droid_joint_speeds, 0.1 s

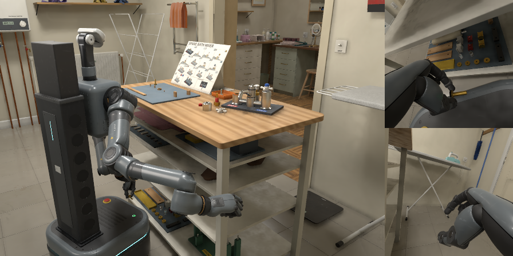R joints -44 34 78 67 110 -61 -42, 33 -808 629, 62 -2 -78, 52 -74 43, 23, tips 17 19 123, 26 74 125, 6 44 75, -13 40 66. L joints 36 21 -121 96 2 -79 142, 215 -3 304, -19 -7 -98, -95 -25 20, 5, tips 16 -31 124, 25 -61 126, 6 -45 66, -13 -42 58. Torso joints 379. Base. Camera -808 -1313 1288, 73 60 -34, 63 -78 -1

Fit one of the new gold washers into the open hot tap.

[-0.01, 0.00, 0.00, 0.01, 0.00, 0.00, 0.01, 0.75, 0.000, 0.000, 0.000, 0.000, 0.000, 0.000, 0.000, 0.000, 0.000, 0.000, 0.000, 0.000, 0.23, 0.49, -0.11, 0.53, 0.09, 0.29, -0.29, 1.00, 0.000, 0.000, 0.000, 0.000, 0.000, 0.000, 0.000, 0.000, 0.000, 0.000, 0.000, 0.000, -0.006, 0.000, 0.000, 0.00]
